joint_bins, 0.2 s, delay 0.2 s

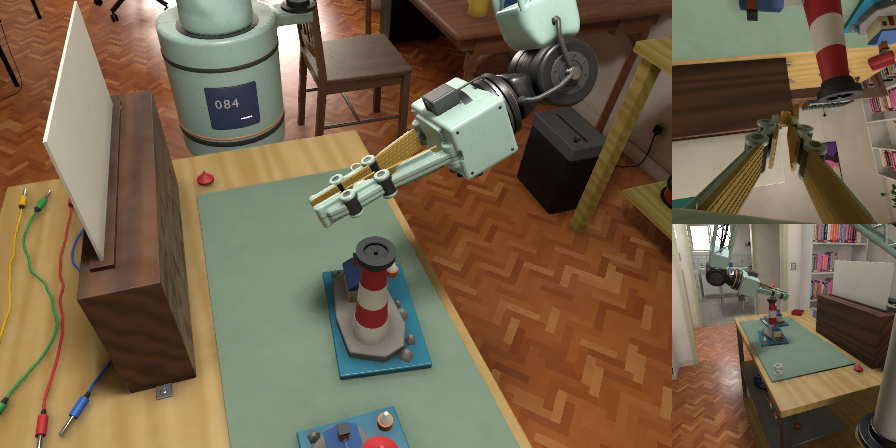R joints -28 51 96 -61 83 -15, 796 71 246, 11 -93 -36, 97 2 25, 13. Torso joints 154. Camera 1282 -59 696, -69 20 -69, 27 96 0

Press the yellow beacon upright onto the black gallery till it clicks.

126 140 112 120 149 107 10 128
